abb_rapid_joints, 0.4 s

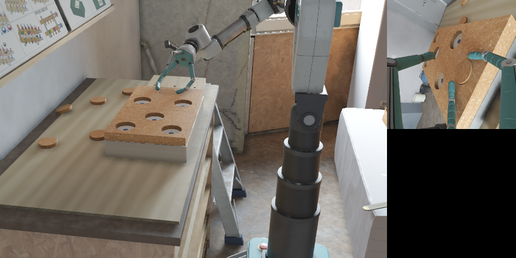R joints 44 81 -78 108 -18 39 -111, 471 -176 119, 25 89 -37, -10 -36 -93, 78, tips 0 -46 199, 39 23 200, -39 23 200. Torso joints 384. Base. Camera 169 1370 690, 12 -90 -43, -99 -14 1
MoveAbsJ [44.5,81.1,-78.1,108.0,-17.9,39.1,-110.9], vmax, fine, tool0;
g_MoveTo 77.9;
Set_thumb [0.0,-45.6,199.4];
Set_index [39.1,22.7,199.7];
Set_middle [-39.2,22.7,199.7];
Set_torso [383.9];
Set_base [0.0,0.0,0.0];

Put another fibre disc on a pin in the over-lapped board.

MoveAbsJ [45.9,81.0,-77.8,108.2,-19.2,38.5,-107.6], vmax, fine, tool0;
g_MoveTo 79.7;
Set_thumb [0.0,-46.2,199.5];
Set_index [39.8,23.1,199.6];
Set_middle [-39.9,23.2,199.6];
Set_base [0.0,-0.1,0.0];
